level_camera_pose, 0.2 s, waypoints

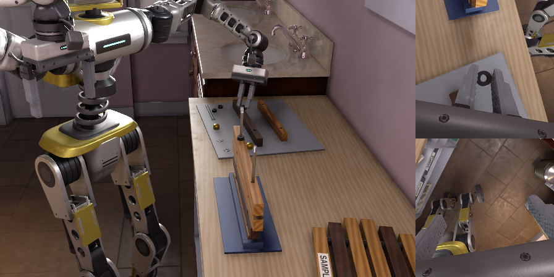R -267 341 820, 0 100 0, -62 0 -78, 110. L 122 597 1416, -20 87 -46, -92 -1 39, 19. Base. Camera 778, 0 46 89, 100 -1 0
R433585455500600500438500422110 L530649604480587454408499539019 B500500500

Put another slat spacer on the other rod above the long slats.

L533644592479586453408500540013
